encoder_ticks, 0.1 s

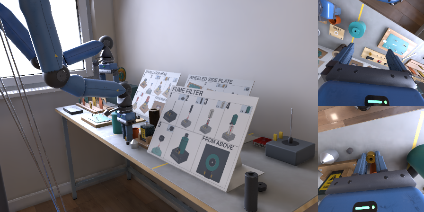R joints 5 1 76 0 -77 9, 426 -249 776, 0 0 -100, 26 97 0, 27. L joints -32 25 82 0 -107 32, 506 -53 991, 0 0 -100, 0 100 0, 94. Torso joints 803. Base. Camera -408 -1196 1208, 73 65 -23, 65 -76 -5
2110,2062,2912,2046,1171,2156,27,1681,2337,2979,2048,829,2415,94,803,0,0,2048

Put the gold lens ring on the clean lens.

2112,2053,2956,2046,1136,2153,16,1681,2336,2980,2048,828,2415,94,803,0,0,2048
